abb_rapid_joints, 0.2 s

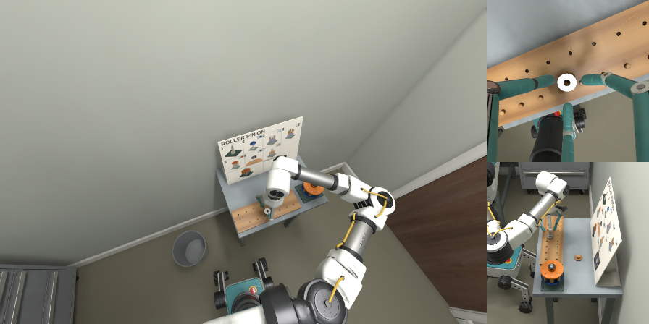R joints 93 60 -73 124 -87 101 18, 417 -199 863, 0 0 -100, -70 -71 0, 43, tips 0 -28 200, 24 14 200, -24 14 200. Torso joints 218. Base. Camera 195 -24 1724, 50 -12 -86, -24 -97 0
MoveAbsJ [93.2,60.4,-73.3,124.3,-87.2,101.0,18.0], vmax, fine, tool0;
g_MoveTo 42.9;
Set_thumb [0.0,-27.9,199.6];
Set_index [24.0,13.9,199.6];
Set_middle [-24.2,14.0,199.6];
Set_torso [218.2];
Set_base [0.0,0.0,0.0];

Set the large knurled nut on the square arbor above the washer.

MoveAbsJ [92.0,60.5,-73.7,124.6,-88.4,100.0,16.4], vmax, fine, tool0;
g_MoveTo 43.3;
Set_thumb [0.0,-28.1,199.7];
Set_index [24.2,14.2,199.7];
Set_middle [-24.3,14.2,199.7];
